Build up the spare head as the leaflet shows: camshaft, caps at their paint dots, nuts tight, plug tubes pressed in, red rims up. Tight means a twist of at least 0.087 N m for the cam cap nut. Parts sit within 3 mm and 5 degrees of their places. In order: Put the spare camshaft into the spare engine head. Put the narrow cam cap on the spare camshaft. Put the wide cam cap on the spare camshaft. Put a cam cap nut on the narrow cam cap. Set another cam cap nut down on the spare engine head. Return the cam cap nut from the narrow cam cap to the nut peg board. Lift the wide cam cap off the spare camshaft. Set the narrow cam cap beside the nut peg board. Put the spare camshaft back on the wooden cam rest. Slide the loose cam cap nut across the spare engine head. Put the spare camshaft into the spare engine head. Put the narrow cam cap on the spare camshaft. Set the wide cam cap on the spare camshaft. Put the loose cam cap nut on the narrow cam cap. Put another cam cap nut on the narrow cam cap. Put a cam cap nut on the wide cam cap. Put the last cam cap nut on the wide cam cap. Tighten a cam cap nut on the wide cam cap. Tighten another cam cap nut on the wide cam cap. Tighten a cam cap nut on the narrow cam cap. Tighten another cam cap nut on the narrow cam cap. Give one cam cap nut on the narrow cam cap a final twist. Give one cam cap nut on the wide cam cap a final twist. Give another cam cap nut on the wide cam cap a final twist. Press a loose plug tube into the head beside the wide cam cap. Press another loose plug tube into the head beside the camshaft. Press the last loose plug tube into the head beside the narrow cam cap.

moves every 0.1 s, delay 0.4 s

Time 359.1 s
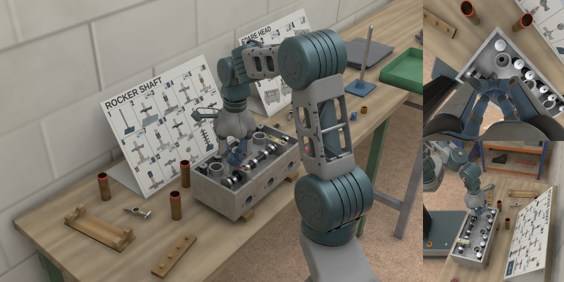C534 R511685503499600500584501555000t500494657i508500657m500510659r490500659e542588447

R500507500499562500500
R500507500500558500500
R500507500500537500500t500505498
R500507500499515499500
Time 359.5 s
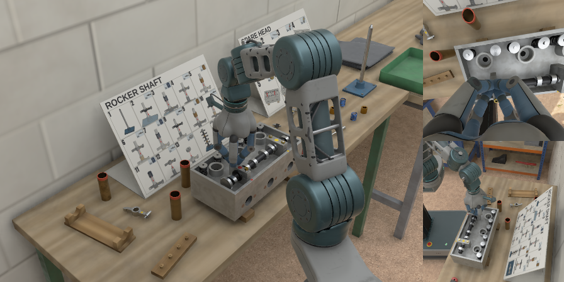C534 R511685503499600501595501470000t500494657i508500657m500510659r488500659e539587446

hold
hold
R500499500
R500492500500496500500
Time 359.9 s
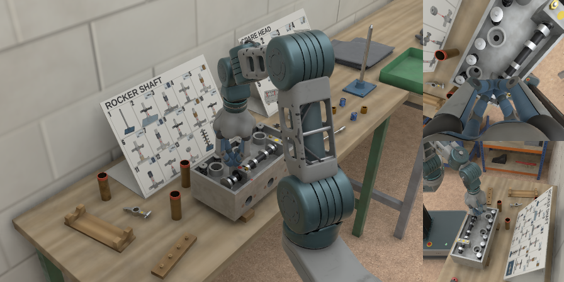C534 R511685503499600501557501418000t500494657i508500657m500510659r488500660e537587444

R500492500500476500500
R500496499500453500500t500507496i488500494m500488493r515500492
R500500500500442500500t500508496i487500493m500487493r516500492
R500500501500440500500t500509495i485500492m500486492r517500491e511501505
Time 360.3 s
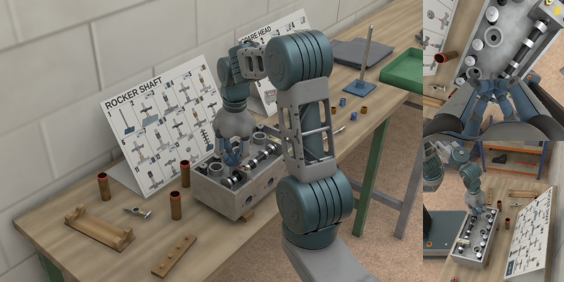C534 R511684504500600500558500419000t500493658i510500658m500510659r488500660e537587444

R500499500500439500500t500510494i483500490m500484491r518500490
R501500500500439500500t500511494i482500490m500483490r520500489
R500501500500439500500t500511494i480500489m500482490r521500489
R499500500499440500500
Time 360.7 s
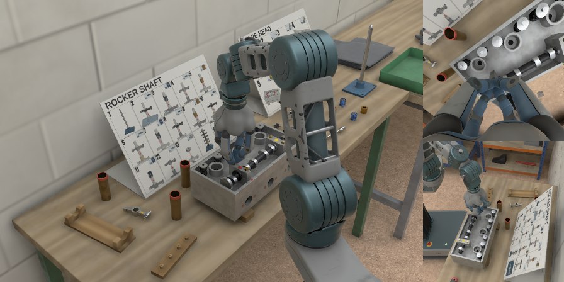C534 R511683503500600500598500482000t500493658i511500659m500510659r488500660e540587445

R500500500499440500500r521500488
R500500500500439500500
R500500500500439500500m500482489e509503503
R500500500500440500500
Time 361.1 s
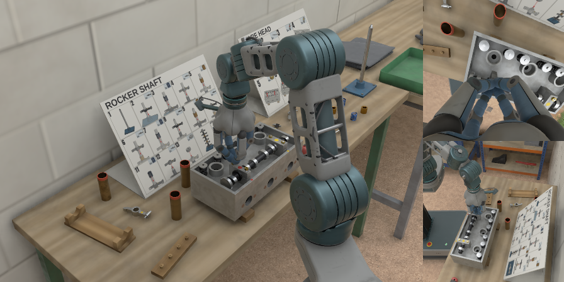C534 R511683503500600500582500558000t500493658i511500659m500509658r488500660e543587446

R501500500500440500500
R500500500499439500500
R499500500499439500500
R500500500500440500500
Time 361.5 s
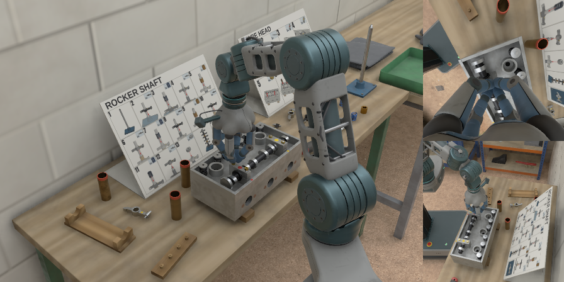C534 R511683503500600500506500600000t500493658i511500659m500509659r488500660e546588447

R500500500500440500500
R500500500500439500500
R500501500500439500500
R500500500500440500500
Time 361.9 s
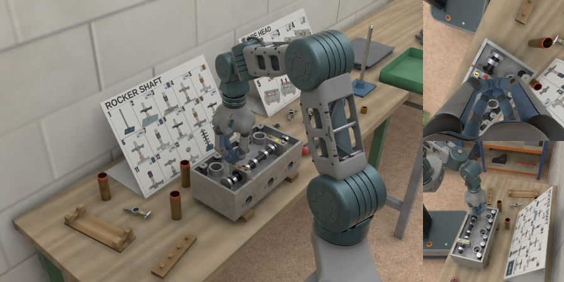C534 R511683503501600499426501567000t500493658i511500659m500509658r488500660e547589448

R500500500500440500500
R500500500500439500500e507504501
R500500500500439500500
R500500500500439500500
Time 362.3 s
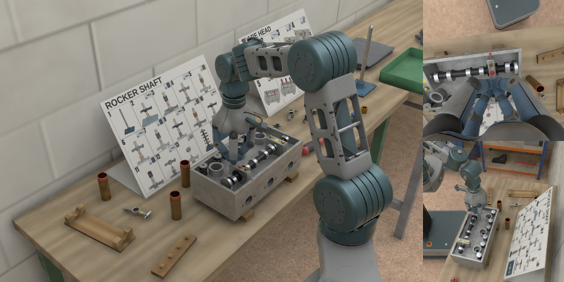C534 R511683503501600500404501473000t500493658i511500659m500509658r488500660e549590449

R499500499500439500500
R500502500500444500500
R501508500500465501500
R500515500500491501500
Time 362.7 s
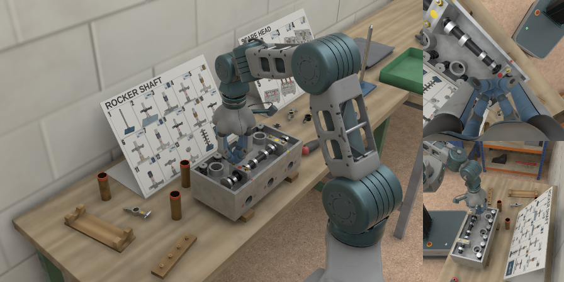C534 R511683504501600500452500413000t500493658i511500659m500509658r488500660e551591449

R500512500500523500500
R500508499500548499500t500509495i483500491m500489493r516500491
R500508499499559499500t500505497i489500494m500493496r511500494
R500508499499561500500e497501502
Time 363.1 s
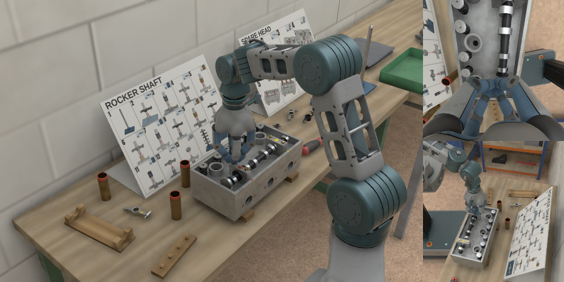C534 R511685504499600501513501401000t500493657i511500659m500506657r490500659e551592450

R500508499499562500500e498502503
R499508499499562500500
R499508499499562500500
R499507500499562499500m500493497
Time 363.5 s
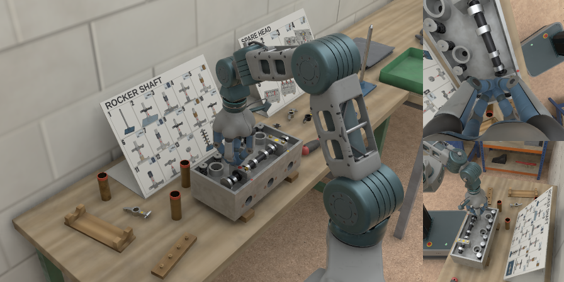C534 R511685504500600501440501420000t500493657i510500659m500507656r488500660e550591450

R499507500499562499500
R499507500499562500500
R499507500500562500500
R499507500499562500500
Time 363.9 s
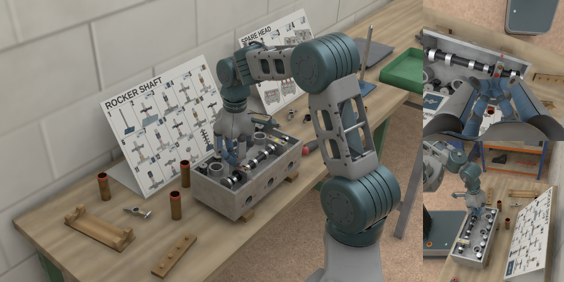C534 R511685503500600501401500486000t500494657i511500659m500507656r488500660e548590450

R499507500499562500500e496500502
R500507500499561500500e497501502
R500507500500561500500e495500501
R500507500499562500500
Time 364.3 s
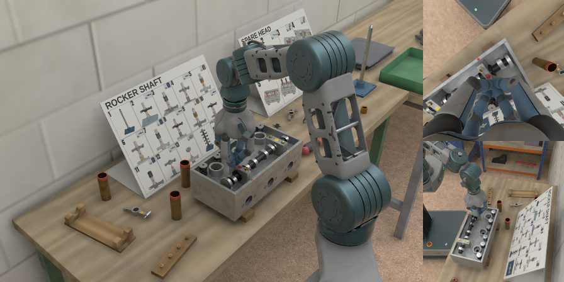C534 R511685503500600500428500569000t500493657i512500659m500507656r488500660e546589449

R500507500499562500500
R500507500499562500500
R500507500500562500500
R500507500500562500500
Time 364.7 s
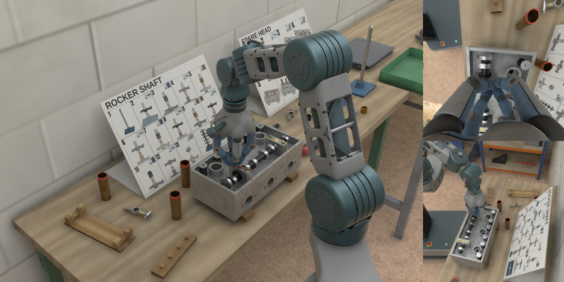C534 R511686503500600500519500598000t500493657i512500659m500506656r488500659e545589448

R500507500499562500500e494500500
R500507500499562500500e494500500
R500507500500562500500e492500499
R500507499500562499500e491500498
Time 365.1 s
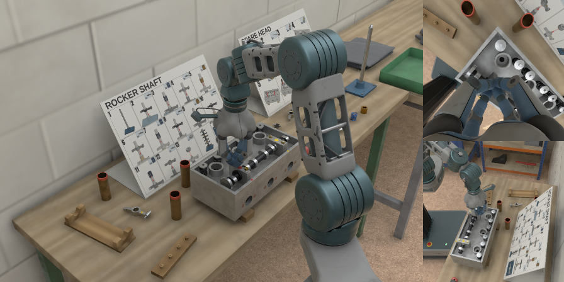C534 R511686503499600500589501546000t500493657i512500659m500506656r488500659e542588447

R500507499500562499500e491500499
R500507500499558500500t500507497i486500493m500492496r515500493
R500507500499537500500t500508497i485500492m500491495r516500492
R500507499500515500500t500509496i483500491m500489494r517500491
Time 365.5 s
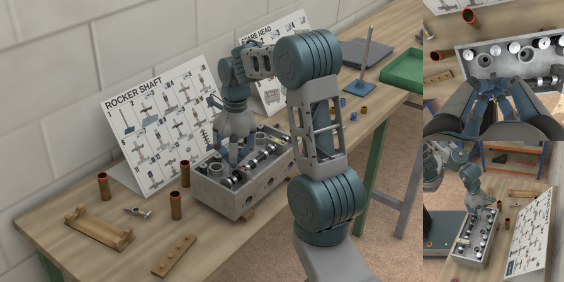C534 R511686504499600501595501470000t500493657i512500659m500506656r488500660e539587446

Ri482500491m500488494r519500490
Rt500509495i481500490m500487493r519500489
R500506500499500499500t500510494i480500489m500486492r521500488
R500499500
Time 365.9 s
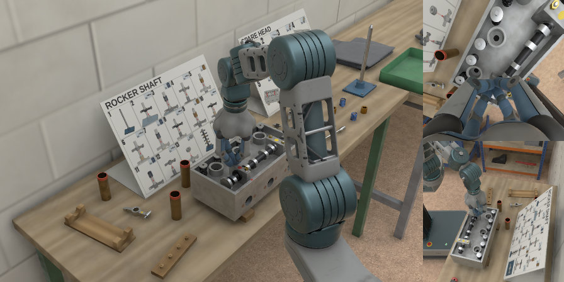C534 R511686504499600501556501417000t500494657i512500659m500506656r488500660e537587445

R500492500499497499500
R500492500500476500500t500509495i482500490m500488493r518500490
R500496499500453500500t500510495i481500489m500487493r519500489
R500499500500442500500t500511494i480500488m500486491r521500488
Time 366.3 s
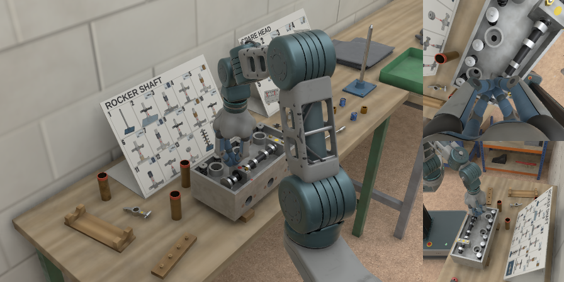C534 R511685504500600501556501417000t500494657i512500659m500506657r488500660e537587445

R500500500500440500500i479500488m500485491
R500500500500439500500
R500500500500439500500e510502505
R500500500500439500500
